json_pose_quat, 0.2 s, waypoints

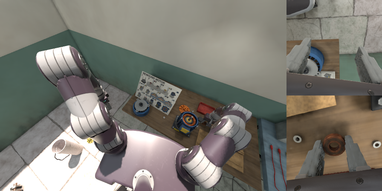R 454 -447 43, 0 0 -100, 29 96 0, 39. L 270 377 298, 1 0 -100, 47 88 0, 80. Base. Camera 12 18 914, 55 16 -82, 27 -96 0
{"right": {"position": [0.454, -0.447, 0.043], "rotation": [0.002, -0.145, -0.989, -0.002], "gripper": 0.039}, "left": {"position": [0.270, 0.377, 0.298], "rotation": [0.003, 0.243, 0.970, 0.001], "gripper": 0.080}, "base": [0.000, 0.000, 0.000]}

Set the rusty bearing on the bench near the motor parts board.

{"right": {"position": [0.454, -0.448, 0.023], "rotation": [0.000, -0.145, -0.989, 0.002], "gripper": 0.029}, "left": {"position": [0.269, 0.378, 0.297], "rotation": [0.004, 0.243, 0.970, 0.001]}, "base": [0.000, 0.000, 0.001]}
